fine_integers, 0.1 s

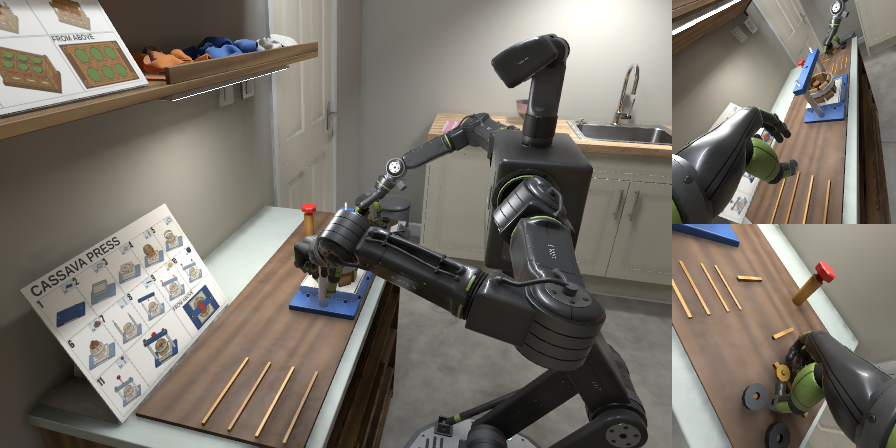R 468 -434 16, 1 0 -100, 87 50 1, 21, tips 17 22 106, 17 72 107, 6 44 75, -10 40 67, -22 39 60. L 391 332 238, 15 -21 -97, -56 79 -26, 35, tips 15 -22 124, 24 -72 125, 6 -72 125, -10 -40 66, -21 -39 60. Base. Camera 164 1076 699, 24 -88 -40, -96 -27 0
46765,-43401,1644,15665,27180,56,2087,1704,2179,10610,1666,7176,10746,597,4356,7453,-993,4016,6655,-2158,3925,6017,39118,33178,23801,-9202,29000,-3830,3543,1496,-2168,12414,2392,-7199,12528,635,-7222,12549,-990,-4014,6562,-2137,-3911,5973,0,0,0

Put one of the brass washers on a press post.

46844,-43416,1137,15664,27156,64,1479,1702,2604,10608,1766,6676,10746,599,4357,7463,-994,4016,6663,-2140,3926,6025,39125,33182,23814,-9203,28999,-3847,3570,1479,-2146,12461,2370,-7268,12565,638,-7224,12545,-992,-4021,6572,-2073,-3905,5892,-4,-9,-1
